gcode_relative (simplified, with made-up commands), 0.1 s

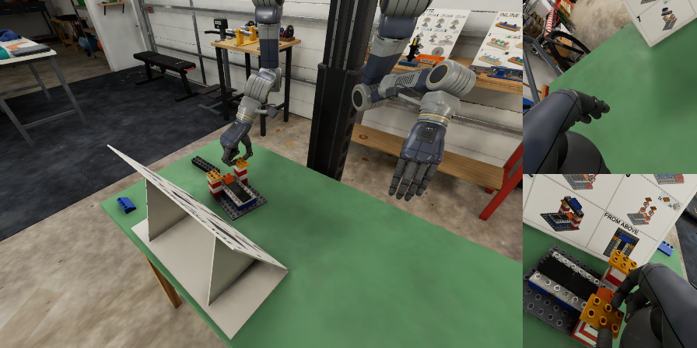R 420 -61 85, -1 9 -100, 98 -21 -3, 16, tips 18 25 107, 17 67 108, 6 44 63, -10 42 56, -22 42 51. L 289 371 164, 0 0 -100, -99 -11 0, 96, tips 15 12 123, 21 -106 124, 4 -106 125, -13 -107 122, -28 -104 102. Base. Camera 855 416 563, -58 -51 -63, -65 76 -2

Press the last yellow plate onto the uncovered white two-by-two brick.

T1 G91 G1 X-0.7 Y-0.5 Z-0.2 A0.0 B0.0 C0.0 S0.6
